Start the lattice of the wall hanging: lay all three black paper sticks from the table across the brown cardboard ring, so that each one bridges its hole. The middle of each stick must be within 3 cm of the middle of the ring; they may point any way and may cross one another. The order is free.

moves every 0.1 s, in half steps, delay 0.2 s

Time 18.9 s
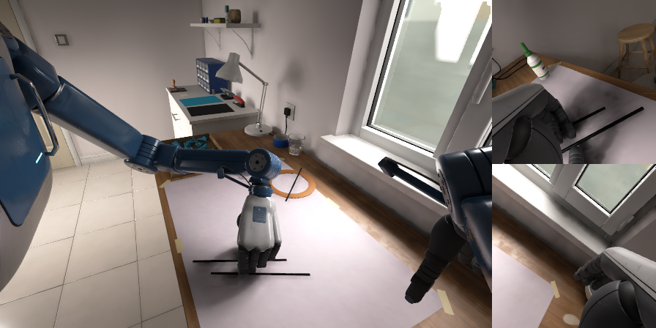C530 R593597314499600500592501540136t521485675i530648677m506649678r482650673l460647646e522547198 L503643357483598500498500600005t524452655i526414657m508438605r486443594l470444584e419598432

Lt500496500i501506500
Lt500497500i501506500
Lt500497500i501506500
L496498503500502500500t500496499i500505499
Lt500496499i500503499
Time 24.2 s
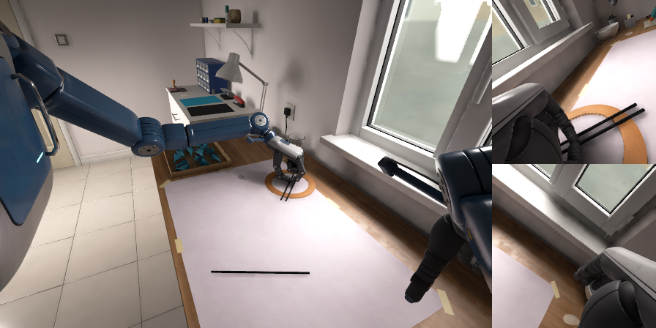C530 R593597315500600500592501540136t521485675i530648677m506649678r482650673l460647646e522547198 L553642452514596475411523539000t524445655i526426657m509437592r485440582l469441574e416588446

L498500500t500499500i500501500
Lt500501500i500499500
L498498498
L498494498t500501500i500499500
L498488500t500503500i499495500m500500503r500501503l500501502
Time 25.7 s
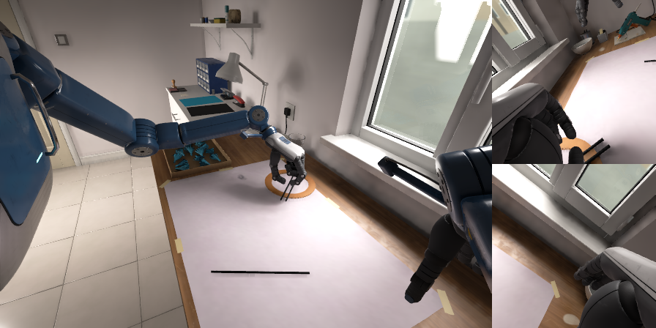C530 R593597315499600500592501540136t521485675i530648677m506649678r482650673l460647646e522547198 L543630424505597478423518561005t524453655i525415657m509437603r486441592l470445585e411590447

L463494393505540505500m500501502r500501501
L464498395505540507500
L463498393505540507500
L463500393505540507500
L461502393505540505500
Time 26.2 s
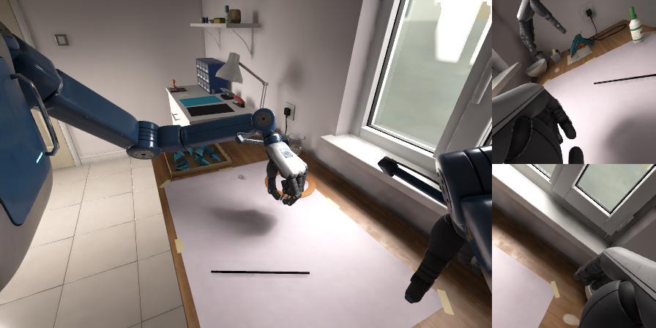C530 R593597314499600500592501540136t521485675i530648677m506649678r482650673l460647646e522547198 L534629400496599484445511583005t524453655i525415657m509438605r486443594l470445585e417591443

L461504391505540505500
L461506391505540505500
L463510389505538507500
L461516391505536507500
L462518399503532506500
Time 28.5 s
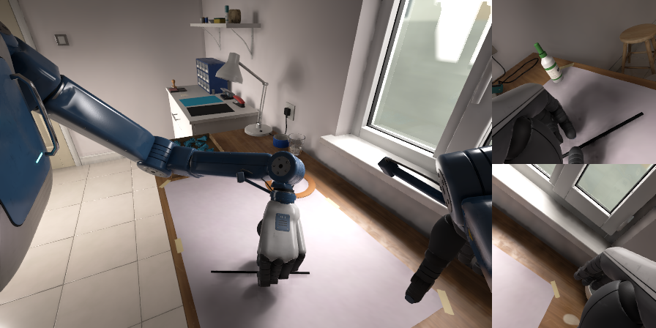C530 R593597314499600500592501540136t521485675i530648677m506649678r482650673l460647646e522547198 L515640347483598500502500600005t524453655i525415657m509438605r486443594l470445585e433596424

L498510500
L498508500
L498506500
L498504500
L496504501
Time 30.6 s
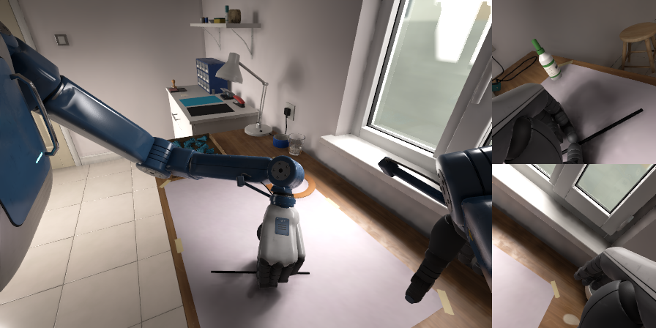C530 R593597314500600500592500540136t521485675i530648677m506649678r482650673l460647646e522547198 L515643347483598500502500600000t524445655i527425658m509439605r486443594l470445585e433597423

L498490500t501498498i501504497m500500497r500500497l501500497
L498482500i501505497m500501495r500500496l501499496
L498472502r500500496
L498470502i500503499m500500495r500500496l501499496
L498472502r500499496
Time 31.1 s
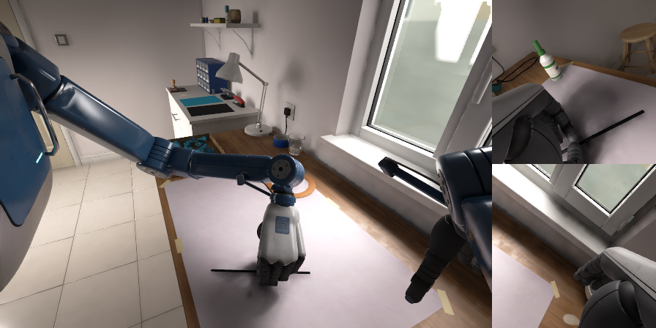C530 R593597314499600500592501540136t521485675i530648677m506649678r482650673l460647646e522547198 L515640347483599500502500600000t525445655i527426657m509439601r486443590l470444581e433596424

L498480500m500499497l500499497
L498488500t500497499
hold
hold
L499492508500498500500
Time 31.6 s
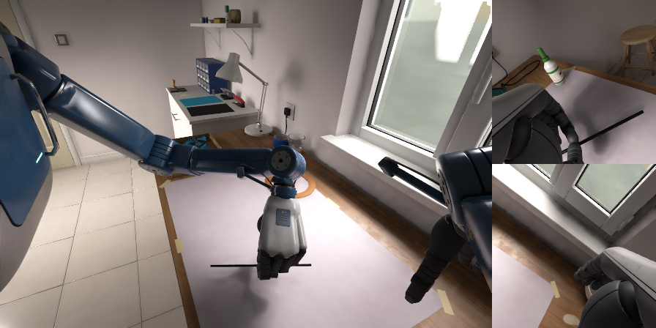C530 R593597314499600500592501540136t521485675i530648677m506649678r482650673l460647646e522547198 L515636347483599500502500600000t524445655i527426657m509438597r486442586l470443578e434595424

L503484518500496500500
L511480541498488498500
L517480564497482496500
L523482589495476497500
L528482603493472497500
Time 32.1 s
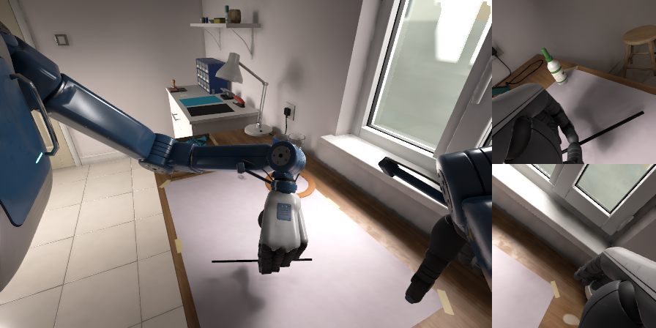C530 R593597314499600500592500540136t521485675i530648677m506649678r482650673l460647646e522547198 L517633353483599499496501600000t524445655i527426657m509438597r486442586l470442578e432594428

L529484609493468497500
L529486609495464497500
L529490609495464495500
L529492609495464495500r500499499
L529494609495464495500t500497498m500499499
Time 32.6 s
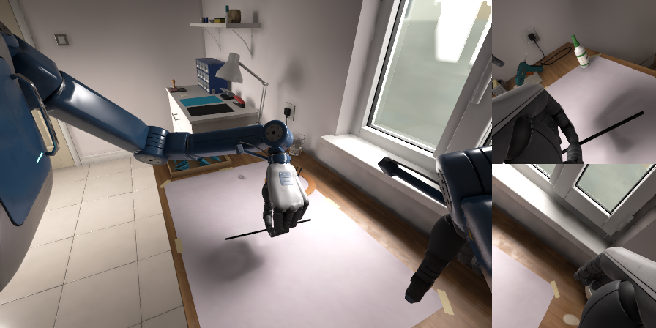C530 R593597314500600500592500540136t521485675i530648677m506649678r482650673l460647646e522547198 L526629381488599489466507594000t524445655i527426657m509438597r486442586l470442578e422591439

L530494606495462495500t501496498i501504498m500499498r500499498l500500498
L528496605495462495500m500499497r499499497
L528498607495462495500m500500497l500499498
L528498607495462495500t500496498m500500497r500499498l501499498
L528500607495464495500r500499498
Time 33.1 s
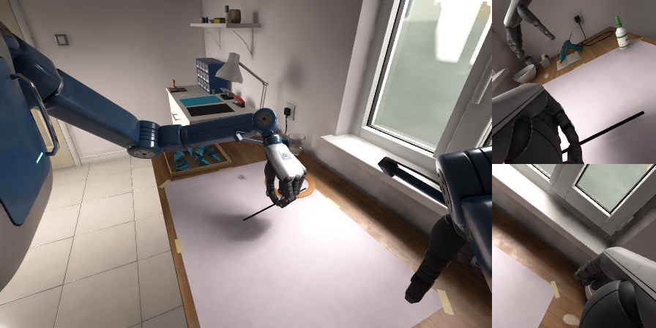C530 R593597314500600500592500540136t521485675i530648677m506649678r482650673l460647646e522547198 L534628406496598481440513579000t524445655i527426657m509437595r486441584l469442576e413590446

L528504607495464495500
L528508607495466495500
L528512607497466494500
L530516602497468494500
L526526591499474494500
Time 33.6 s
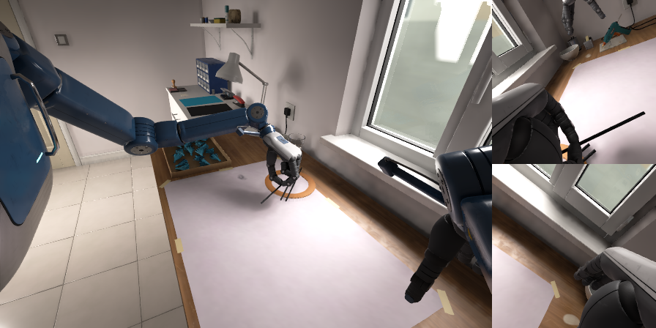C530 R593597315500600500592500540136t521485675i530648677m506649678r482650673l460647646e522547198 L542629433506597475419519556000t524445655i527426657m509437592r486440582l470441574e409588449

L521534574499480496500
L514540548502488498500
L509540527
L504532510
L500522500
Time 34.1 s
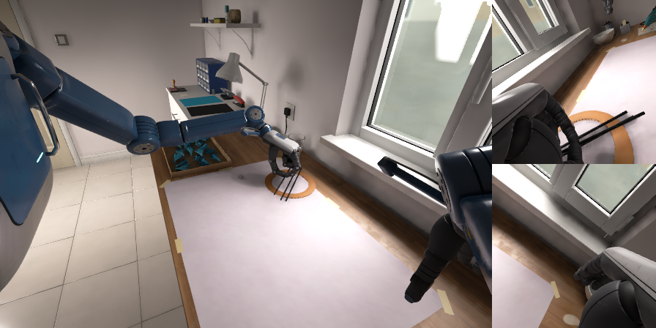C530 R593597315500600500592500540136t521485675i530648677m506649678r482650673l460647646e522547198 L548638453512596474411522540000t524445655i527426657m509437592r486440582l470441574e412588449

hold
Lt500497498i500503498
Li500502499m500500502r500500502l500501502
Lt500497499m500500503r500501503
Ll501501503
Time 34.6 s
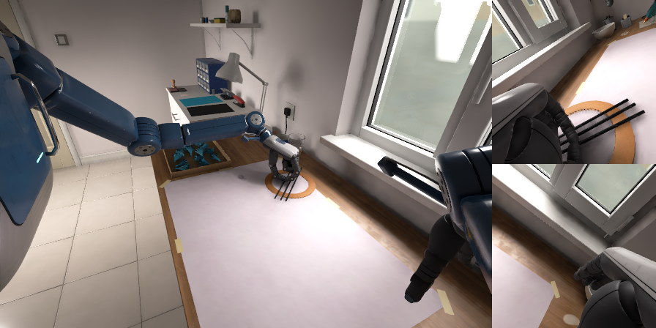C530 R593597315500600500592500540136t521485675i530648677m506649678r482650673l460647646e522547198 L549641453513596475411522540000t524445655i527426657m509437592r486440582l470441574e412589448

Lm500500502r500501502
hold
L500498498
hold
hold
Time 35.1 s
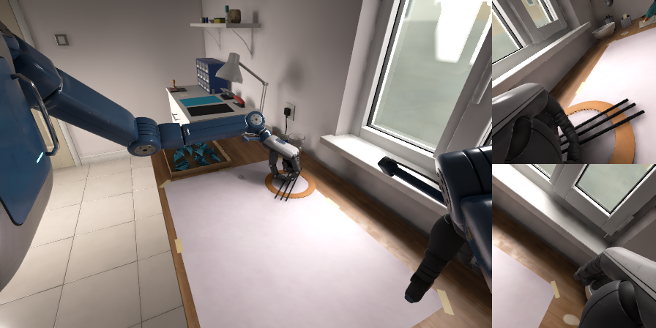C530 R593597315500600500592501540136t521485675i530648677m506649678r482650673l460647646e522547198 L549642453513596475411522540000t524445655i527426657m510437595r486441585l470443577e412589448

hold
L498498498t500498499m500500501
Lt500499500i500501500
Lt500501500i500499500m500500499
L498494500m500500499
L498488500t500501500i500499500
L498480498t500501500i499497500m500500503r500500503l500501502
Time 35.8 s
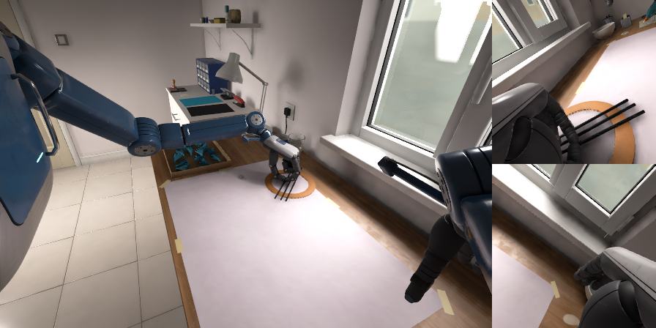C530 R593597315500600500592501540136t521485675i530648677m506649678r482650673l460647646e522547198 L549642453513596475411522540000t524446655i527425657m510437595r486441585l470443577e413589448

L495464495t500504500i499494500m499501507l500502504
L490448490t501508500i499491499m499501507l500501505
L479432473t501510500i499490499m499501505r500500503l501501503
L466424455t500511500i498489499m500500503r500500503l501500503
L455428437t499511500i498489500m500500503r500500503
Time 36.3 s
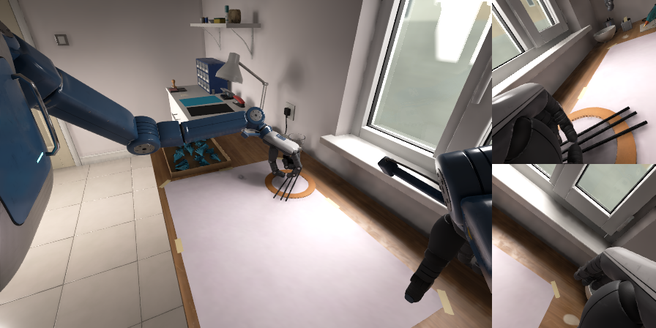C530 R593597315499600500592501540136t521485675i530648677m506649678r482650673l460647646e522547198 L548634452513596476411522540002t524452655i526418657m509438602r486441589l469444582e409588450

L446436424498500500500t499511500i499489500r500500503
L441450417t498511505i499489501r500501502l500500501
L439456415t495510510i498490506
L439464413t498506507r500501501
L439468413t497502502
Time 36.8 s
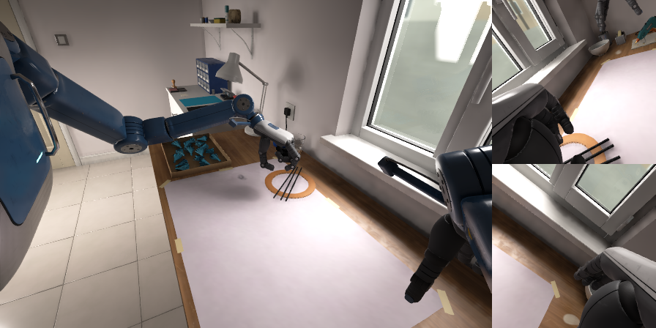C530 R593597314499600500592501540136t521485675i530648677m506649678r482650673l460647646e522547198 L534616432514596477411522540031t522470660i523398659m509439605r486442593l470445585e394590453

L441474419t501499498
L447478428t500499498
L457484440t502499499
L468488453
L478492467t501500500
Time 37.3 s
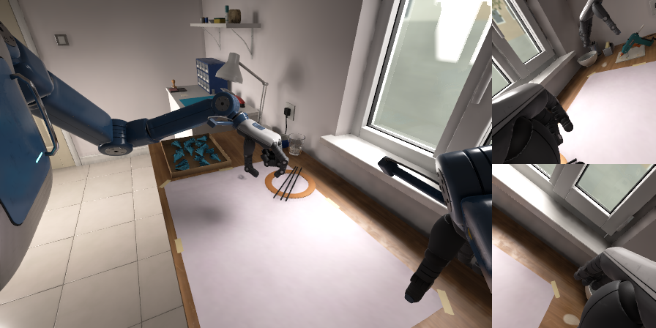C530 R593597315499600500592501540136t521485675i530648677m506649678r482650673l460647646e522547198 L520610413514596476411522540033t521472661i522395663m509439605r486443594l470445585e383592452

L484494480
hold
hold
hold
L498498498
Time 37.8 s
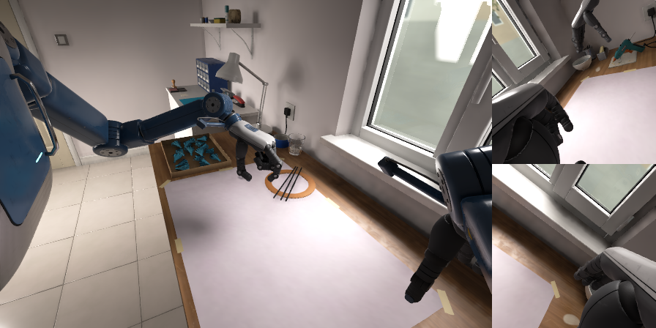C530 R593597315499600500592501540136t521485675i530648677m506649678r482650673l460647646e522547198 L517609408513596476411522540033t522471661i522395663m509439605r486443594l470445585e381592452

hold
hold
hold
hold
hold
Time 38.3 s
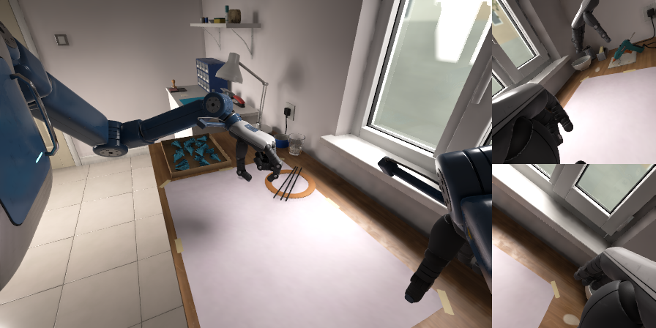C530 R593597315500600500592500540136t521485675i530648677m506649678r482650673l460647646e522547198 L517609408513596475411522540033t522471661i522395663m509439605r486443594l470445585e381593452

hold
hold
hold
hold
hold
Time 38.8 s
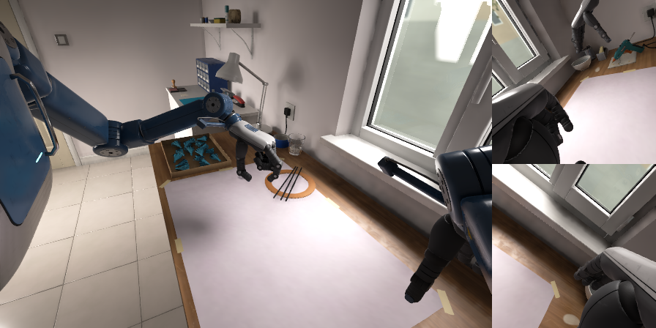C530 R593597315500600500592501540136t521485675i530648677m506649678r482650673l460647646e522547198 L517609408513596475411522540033t522471661i522395663m509439605r486443594l470445585e381593452

done
